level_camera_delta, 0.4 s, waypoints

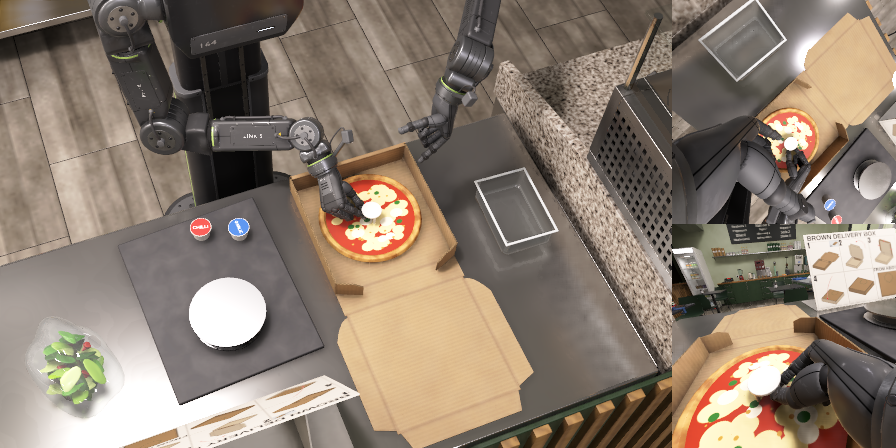R 90 1708 1085, 71 69 -12, -17 0 -99, 0, tips 13 31 105, 14 46 106, 5 37 57, -8 34 51, -18 34 45. L 181 1510 1116, -82 39 -42, -44 -90 3, 61, tips 12 10 103, 13 -89 104, 5 -37 62, -8 -34 56, -18 -33 51. Base. Camera 1736, 2 85 53, 100 -2 0

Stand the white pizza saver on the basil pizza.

R500500500500500500511t500491499i499512498m500500502r500500502l500500501 L500500500500500500499t500500500i500500500m500500500r500500500l500500500 B500500500
